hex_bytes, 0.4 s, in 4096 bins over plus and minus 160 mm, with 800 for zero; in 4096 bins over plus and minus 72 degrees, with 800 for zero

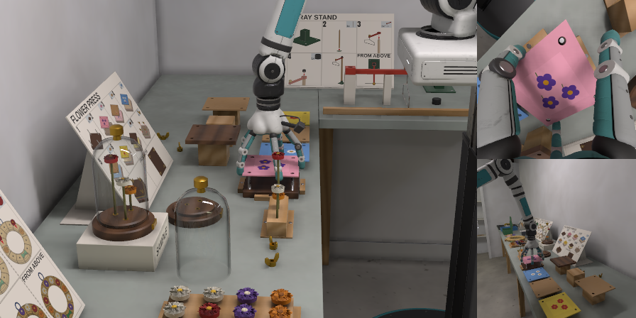R 67 661 1719, 0 100 0, -100 0 9, 150, tips 0 -84 147, 99 -32 140, 49 67 148, -49 67 147, -89 -29 145. Base. Camera 730, -1 35 94, 100 1 0

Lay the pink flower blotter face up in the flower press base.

7F98028FF80080080024D800800800800800800800800800800800800800800800800800800
